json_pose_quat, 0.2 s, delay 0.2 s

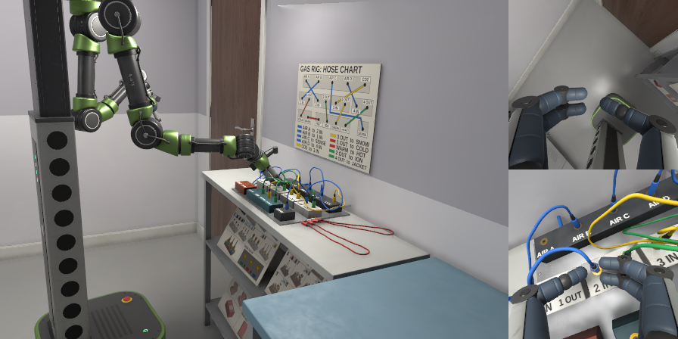R 634 -370 912, 65 -20 -73, -43 -89 -13, 15, tips 0 -16 129, 12 16 131, -12 15 130. L 359 341 1058, 11 33 -94, 48 -84 -24, 16, tips 0 17 130, 12 -16 131, -12 -16 130. Base. Camera -299 -1572 1334, 54 80 -24, 83 -55 3
{"right": {"position": [0.634, -0.370, 0.912], "rotation": [0.020, 0.903, -0.229, 0.364], "gripper": 0.015, "thumb": [0.000, -0.016, 0.129], "index": [0.012, 0.016, 0.131], "middle": [-0.012, 0.015, 0.130]}, "left": {"position": [0.359, 0.341, 1.058], "rotation": [0.149, -0.955, -0.239, -0.093], "gripper": 0.016, "thumb": [0.000, 0.017, 0.130], "index": [0.012, -0.016, 0.131], "middle": [-0.012, -0.016, 0.130]}, "base": [0.000, 0.000, 0.000]}

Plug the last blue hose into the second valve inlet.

{"right": {"position": [0.636, -0.369, 0.912], "rotation": [0.020, 0.902, -0.228, 0.365], "gripper": 0.014, "middle": [-0.012, 0.015, 0.131]}, "left": {"position": [0.358, 0.341, 1.058], "thumb": [0.000, 0.018, 0.130], "middle": [-0.012, -0.015, 0.131]}}
